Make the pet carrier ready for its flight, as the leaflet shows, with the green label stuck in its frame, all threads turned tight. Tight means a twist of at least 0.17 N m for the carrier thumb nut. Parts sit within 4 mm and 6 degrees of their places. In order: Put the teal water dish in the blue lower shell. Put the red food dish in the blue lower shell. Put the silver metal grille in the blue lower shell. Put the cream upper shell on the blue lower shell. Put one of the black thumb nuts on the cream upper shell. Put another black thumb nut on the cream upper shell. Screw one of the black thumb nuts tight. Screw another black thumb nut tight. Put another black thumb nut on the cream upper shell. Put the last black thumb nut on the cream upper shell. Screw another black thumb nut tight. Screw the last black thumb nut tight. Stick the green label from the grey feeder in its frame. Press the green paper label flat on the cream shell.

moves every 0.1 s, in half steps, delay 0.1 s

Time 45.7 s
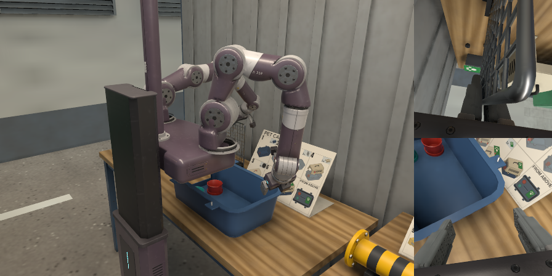C519 R560639505508570571593469520088e551530465 L529625668456567559420500440010e510544601

L499432496502502500500
L497438479502510498500
L493442461501520494500
L495446443501528494500
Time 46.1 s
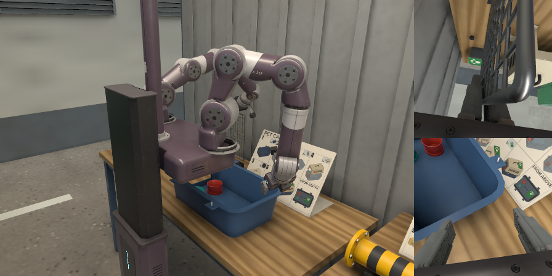C519 R561639505508570571593469520088e551530465 L528612664463567564415503447010e507529596

L498448433503534494500
L509456431503534494500
L518460434502534496500
L528462439502534496500
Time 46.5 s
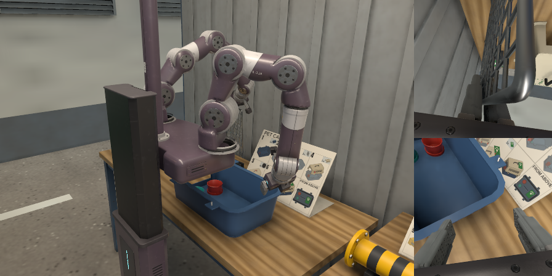C519 R560639505508570571593469520088e551530465 L531602649483567573405508471010e500513584

L532462437502536496500
L529462431502536496500
L519462426502536498500
L506458420502536498500
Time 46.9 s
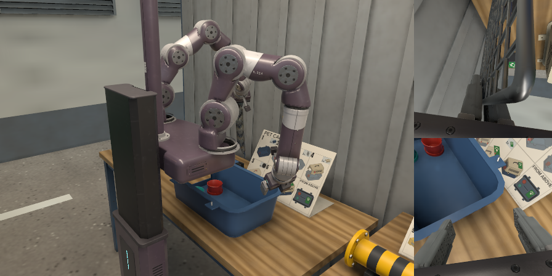C519 R561639505508570571593469520088e551530465 L537594634505565575401510498010e493503574

L496458421502534498500
L490458438502528500500
L489464462502518500500
L494476483502510498500
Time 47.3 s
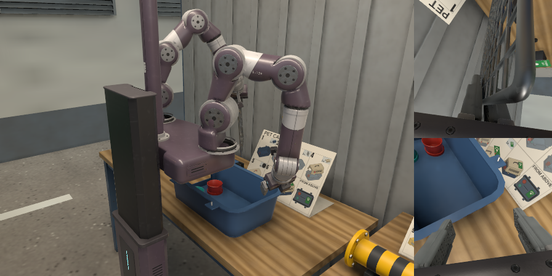C519 R560639505508570571593469520088e551530465 L536586621521564574402510519010e482495566

hold
L498498502500500500500
hold
hold
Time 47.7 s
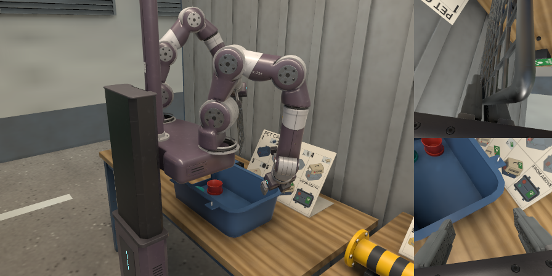C519 R561639505508570571593469520088e551530465 L536585620522564574403510521010e481494565

B496504500
B490511500
L492496499 B483519500
B476526500
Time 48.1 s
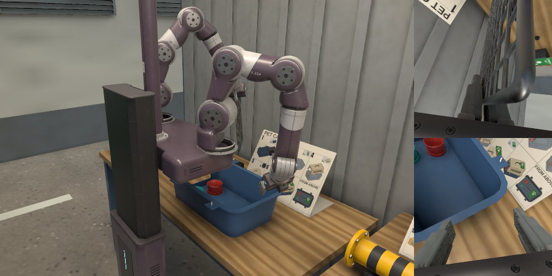C519 R556640506507570571593470520088e545530466 L531585621522564574403510521010e475494566

B470533500
B465539500
B461543500
B458546501
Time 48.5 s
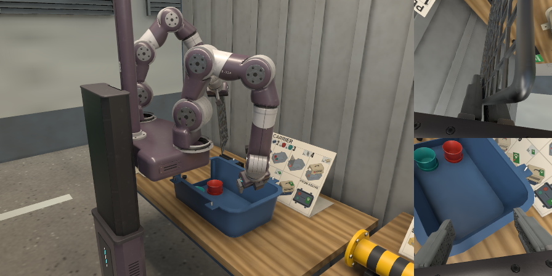C519 R533639510508570571593469520088e524530470 L508585625522564574403511521010e454494570

B455549501
B455549500
B455549500
L498498500 B457548500
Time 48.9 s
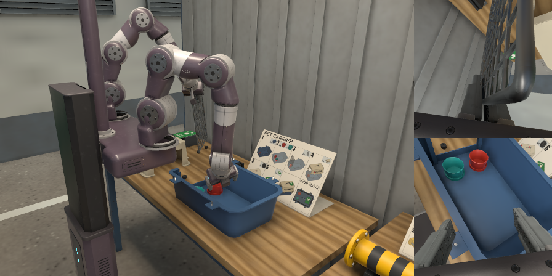C519 R504639516508570571593469520088e496530476 L480585631522564574403511520010e425494576

B459546500
B463541500
B466536500
B473530500
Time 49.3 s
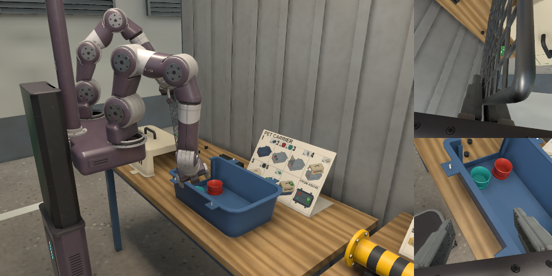C519 R480639521508570571593469520088e472530480 L455585636523564574403511520010e401495580

B479524500
B486516500
B492508500
hold
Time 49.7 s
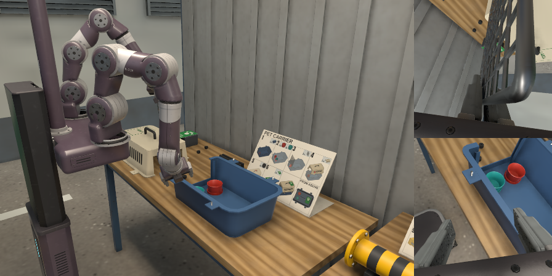C519 R469639523508570571593469520088e461530482 L444585638523564574403511521010e391494582

hold
hold
hold
hold
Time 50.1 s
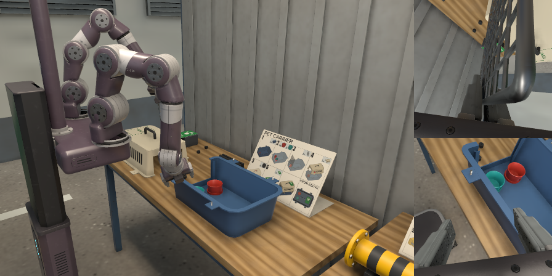C519 R471639522507570571593469520088e462530482 L446585637522564574403510520010e391495582

L494494499
L507476489500508498500
L527460475502518496500
L548458458505526495500
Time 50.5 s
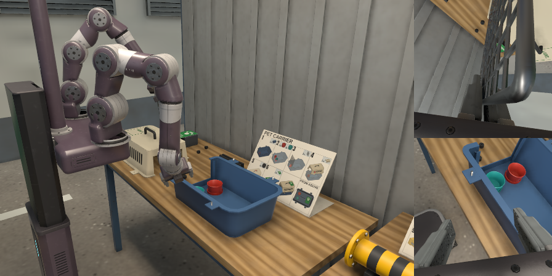C519 R470639522507570571593469520088e461530482 L449581635528563572404511527010e389493581

L565468448505530493500
L573484445505534495500
L574500443506536499500
L576514443506536503500
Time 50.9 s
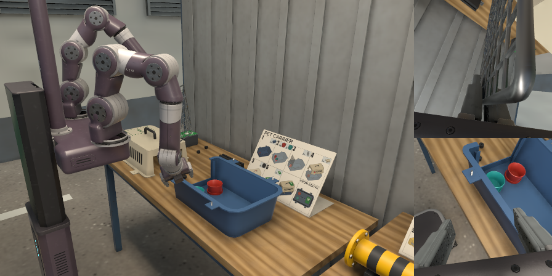C519 R470639522508570571593469520088e461530482 L464577623546559566414512549010e390493578

L574526443503534506500
L567536444503534510500
L561546445500534512500
L551556450500530514500
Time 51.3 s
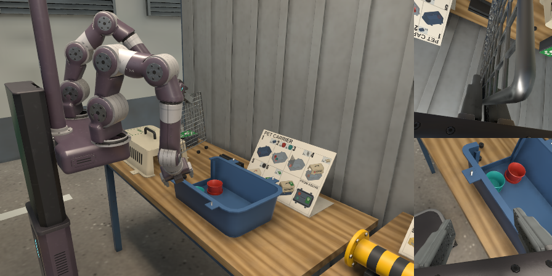C519 R471639522508570571593469520088e461530482 L480585611557562554428505569010e401499576

L537560458500526514500
L522556470499520510500
L508544483497514508500
L499522492
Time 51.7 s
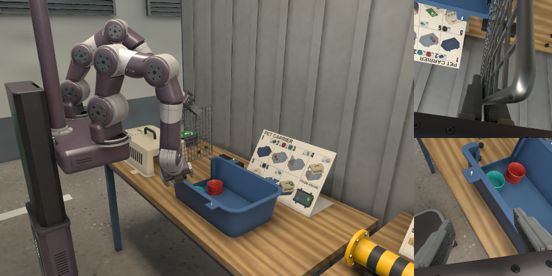C519 R471639522507570571593469520088e461530482 L487597604559567545439500579010e408505575

L494504497
hold
hold
hold
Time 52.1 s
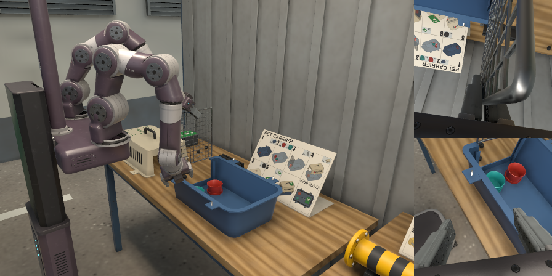C519 R470639522507570571593469520088e461530482 L487598604559567545440500580010e409506575

hold
L496498501
L496498503
hold
hold
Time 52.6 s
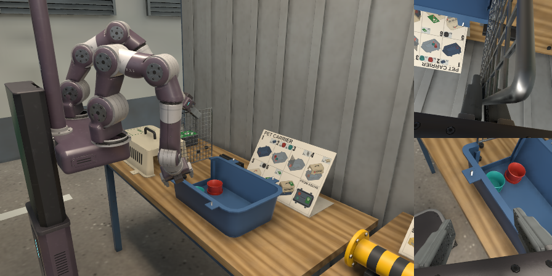C519 R470639522507570571593469520088e461530482 L487599604559567545440500580010e409506576

hold
L498498498
L500502498500502498500
L500506498
L498506500
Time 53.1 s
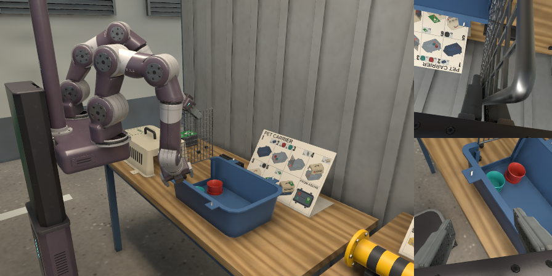C519 R471639522507570571593469520088e461530482 L488600604560567544440500580010e410507576

L498506500
L496508500
L496508500
L496506500
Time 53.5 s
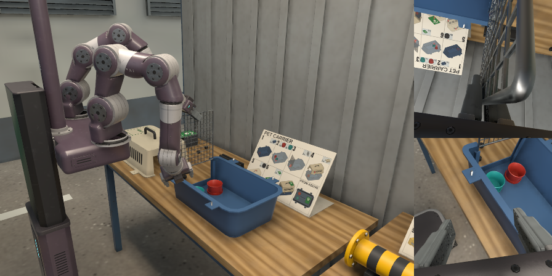C519 R470639522507570571593469520088e461530482 L488602604560567544440500580010e411509576

L496506500
L496508500
L496508500
L496508501
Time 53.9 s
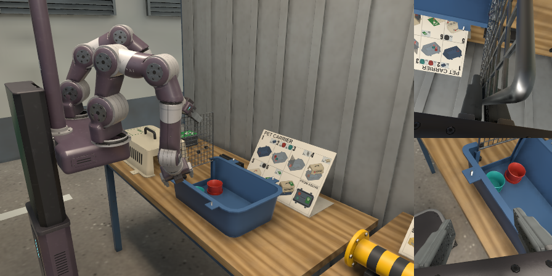C519 R470639522507570571593469520088e461530482 L488604604560567544440500580010e412510576

L496504501
hold
L496498500
hold
hold
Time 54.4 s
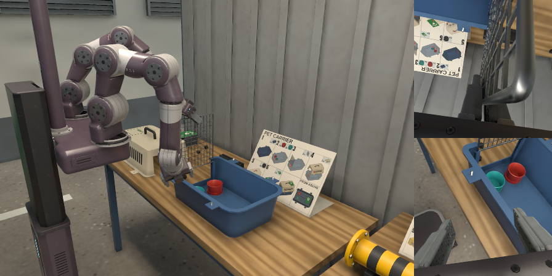C519 R470639522507570571593469520088e461530482 L488605604560567544440500580010e413511576

L496514500
L496534501
L496550501
L494556501500500500500
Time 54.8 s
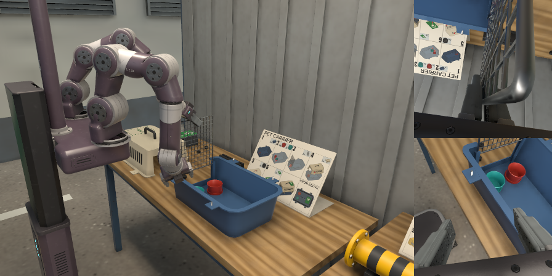C519 R470639522507570571593469520088e461530482 L488611604560566545440500580010e416516576

L494558499
L492558499
L494558501
L494556501
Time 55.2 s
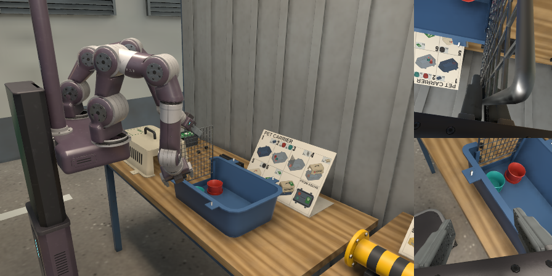C519 R470639522507570571593469520088e461530482 L488624604560566545440500580010e421526576

L494544499
L494532499
L496522500
L496514500
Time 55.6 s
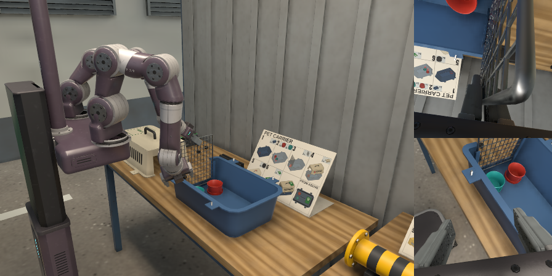C519 R470639522507570571593469520088e461530482 L488634604560566545440500580010e424533576

L494506499
hold
hold
L496500501500500500522
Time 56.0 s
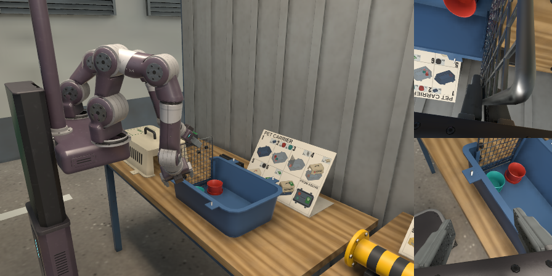C519 R470639522507570571593469520088e461530482 L487635604560566545440500580010e425534576

L496498500
L496496500
L496492500
L490480497
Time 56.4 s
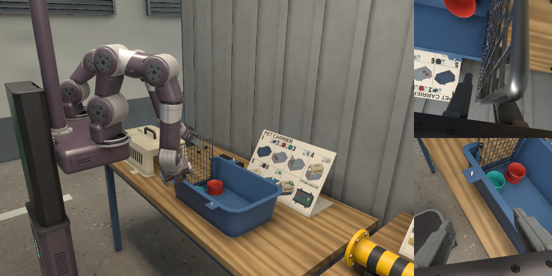C519 R470639522507570571593469520088e461530482 L487635604560566545440500580032e424533576

L485466492
L479452487
L473444491500500502500
L460448511501506506500
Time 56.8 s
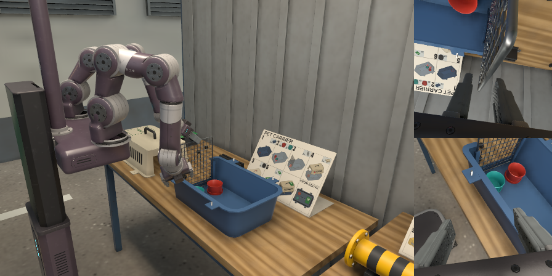C519 R470639522507570571593469520088e461530482 L483625602560566544441500580032e420524575

L447458536503516510500
L436470559502522516500
L427482571504526519500
L424490575505530521500
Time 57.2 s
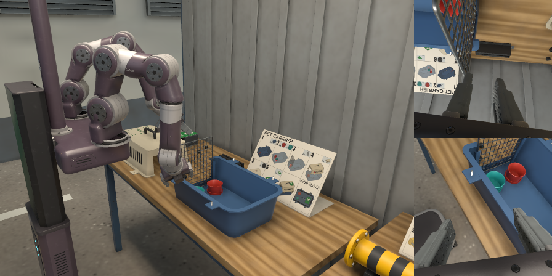C519 R470639522507570571593469520088e462530482 L471619612559572537454492589032e409514585

L426496575505530521508
L433500572507528523500
L437502571509526523500
L441504567511526524500
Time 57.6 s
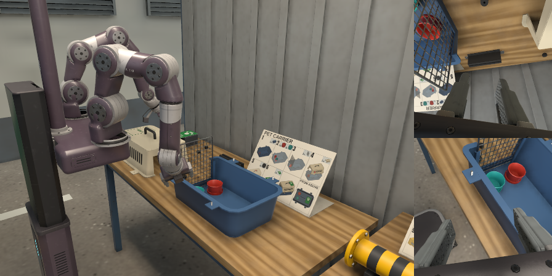C519 R470639522507570571593469520088e462530482 L456619628554580528477482596040e400510597

L445506566513524524500
L448510564515522526500
L452510561515522526500
L456508559515520528500
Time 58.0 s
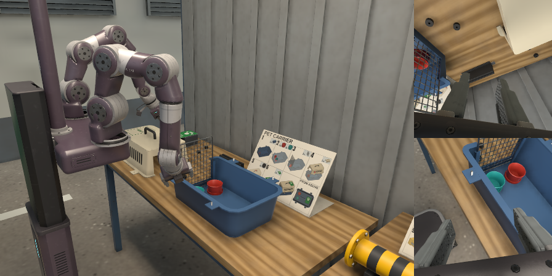C519 R470639522507570571593469520088e462530482 L445621642543586527500470595040e396510605

L459508557517518528500
L464508550515516524500
L469506540513514522500
L471504541513512522500
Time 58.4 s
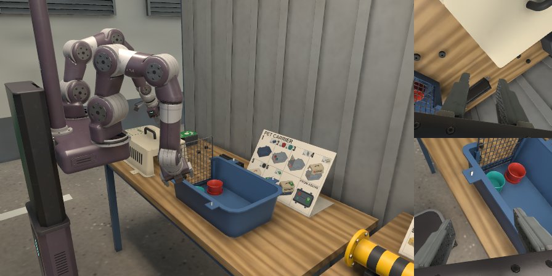C519 R470639522507570571593469520088e461530482 L437623652530590532518462591040e391516605

L468506544515512524500
L467510550517512528500
L467512552516512530500
L467512552516512530500
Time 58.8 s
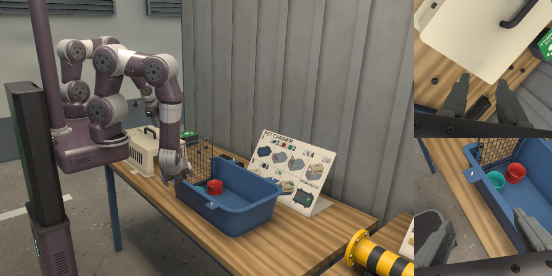C519 R470639522508570571593469520088e461530482 L430626662515591540535458584040e389523605

L469510551518512531500
L468512548518512533500
L470514549516512532500
L472514547516512532500
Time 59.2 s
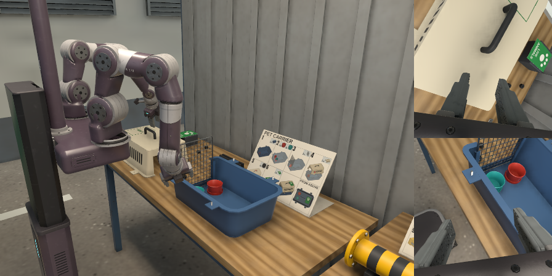C519 R470639522508570571593469520088e461530482 L423629673498587550552459575040e391530609

L472514549516510532500
L472516549516510532500
L472520549516510534500
L471522551516510534500
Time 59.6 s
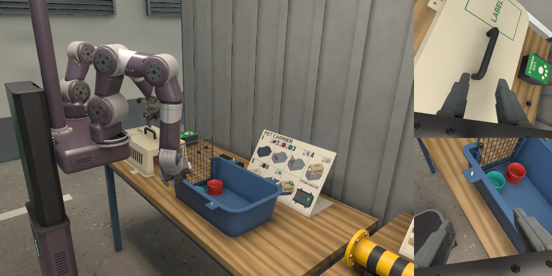C519 R470639522508570571593469520088e461530482 L417633684481578559567466566040e395539613

L471524551514508532500
L474526547512506532500
L479524538511506526500
Re502500500 L485520524508504517500e505548509
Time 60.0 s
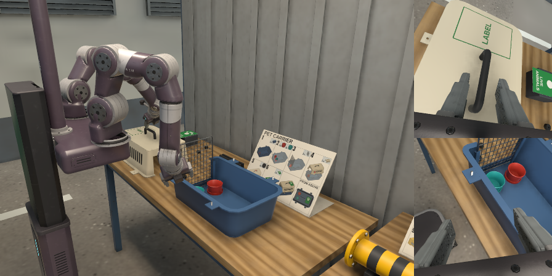C519 R470639522508570571593469520088e461530482 L411638695467567567577478560040e398551619

L493508511505502509500
hold
hold
hold
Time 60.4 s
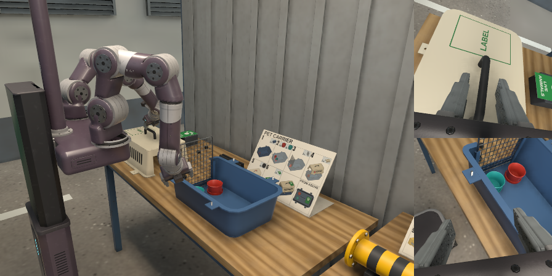C519 R470639522508570571593469520088e462530482 L410639696465564568578480559040e398554619

hold
hold
L500500498
hold
hold
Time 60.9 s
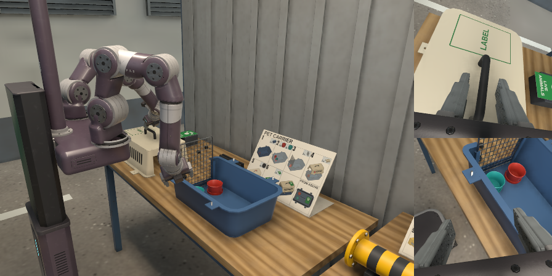C519 R470639522508570571593469520088e462530482 L411640696465564568578480559040e398555619

L498500500
L495506509
L492512519
L489518525
L487520525
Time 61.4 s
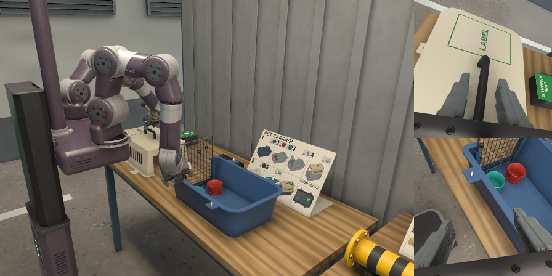C519 R470639522508570571593469520088e462530482 L410642699465564568578480559040e398558621

L489518521
L490514517
L490512513
L493510509502502498460
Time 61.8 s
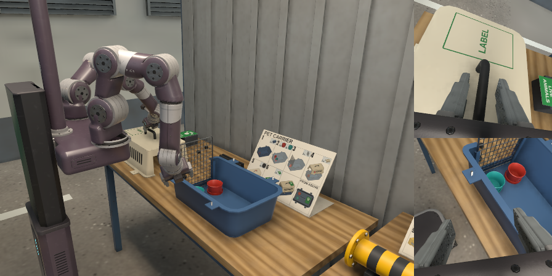C519 R470639522508570571593469520088e462530482 L408646704465564568578480559040e397562624

L495504507
L496500503500500500500
hold
hold
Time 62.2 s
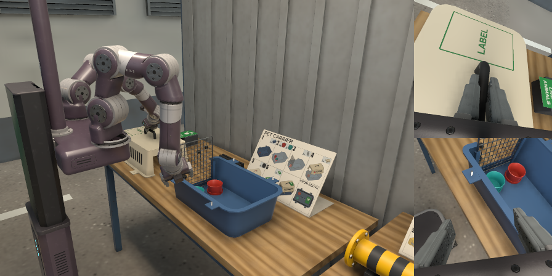C519 R470639522508570571593469520088e462530482 L407647705466564569578479558015e397563624

hold
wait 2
R500490484496508500500 L498482500
R502484468494518499500 L498462500
R506492452496526498500 L498434502
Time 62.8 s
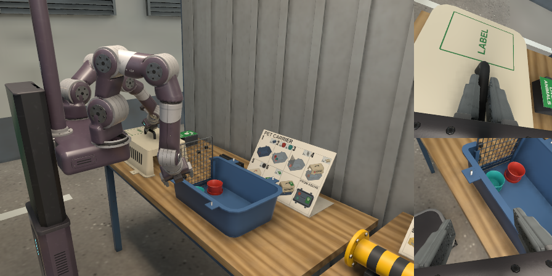C519 R471638520511571569594469517088e459528480 L407646705466565568579480558016e396560624

R511506443500530498500 L500410498
R517510448504524500500 L504400497504502500500
R517508458506514501500 L510398501504506500500
R511504475504508500500 L513400508504518500500
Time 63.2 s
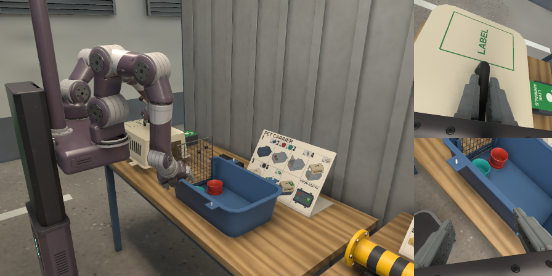C519 R474639510524570567595469499088e456530471 L407629705467565569580480557016e394545621

R503500492 L515404510502528500500
L513412510502532500500
L513420508502532498500
L518430500502532498500
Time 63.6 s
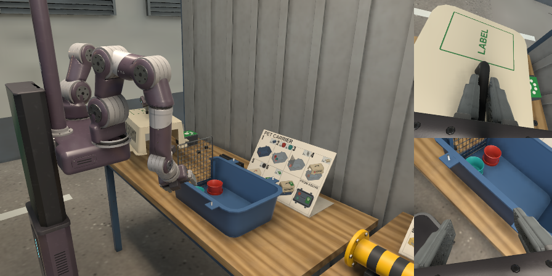C519 R475639508525570567595469496088e456531471 L410611707484565574590480538016e387531617

L525434491504534500500
L530440484504534500500
L531444478502532500500
L534446472500532498500
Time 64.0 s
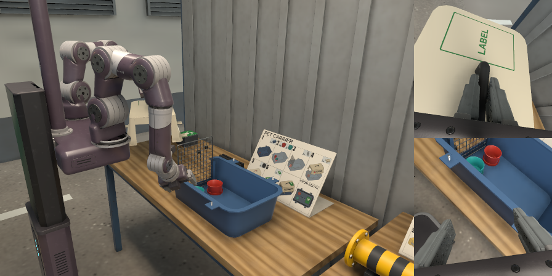C519 R475639508525570567595469496088e456530471 L416599705505565576597480512016e382522611

L536446468502534498500
L537448464502534498500
L539452463502534498500
L541454461502534498500
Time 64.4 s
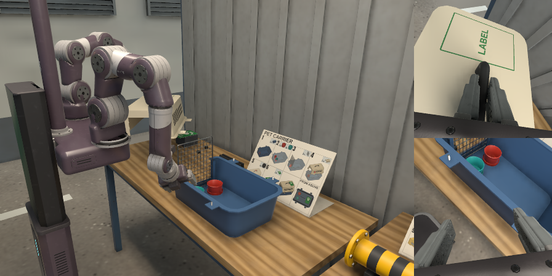C519 R474639508525570567595469497088e456530471 L424590698525565572597479485016e379514606

L541456459502534498500
L542458455502534498500
L542460451502534498500
L543462449500534498500
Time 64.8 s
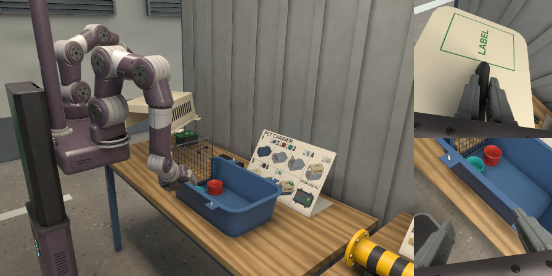C519 R475639508525570567595469497088e456531471 L434583688544565562589479459016e377506603

L545464447500534498500
L547466445502534498500
L547466443502534498500
L546470441500534498500
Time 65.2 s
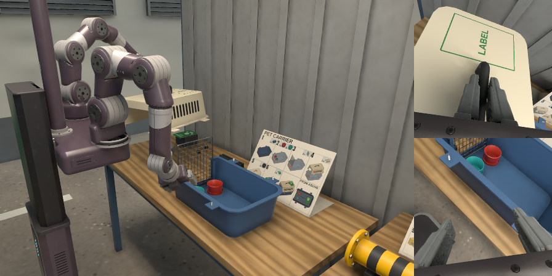C519 R475639508525570567595469496088e456531471 L444577677559565548574480436016e377501601

L544472441500534498500
L546474439500534496500
L546476439500534496500
L546478435500534498500
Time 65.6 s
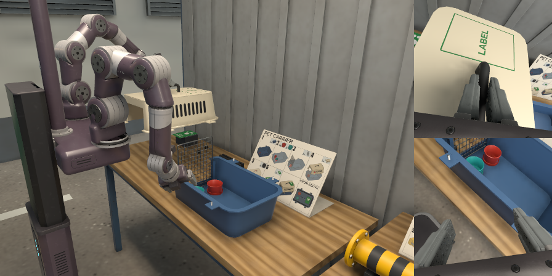C519 R475639508525570567595469496088e456531471 L454573664570565530555479419016e378499599

L545480433502534498500
L545484431500534498500
L543484431500536498500
L543486429500534498500
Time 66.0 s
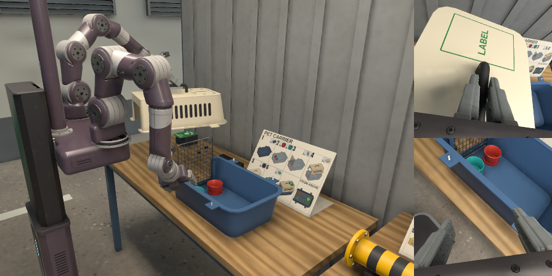C519 R475639508525570567595469496088e456531471 L464571650575565510531479407016e381499599

L543490429500534498500
L543490427498534498500
L543492429498534498500
L543492427500534496500
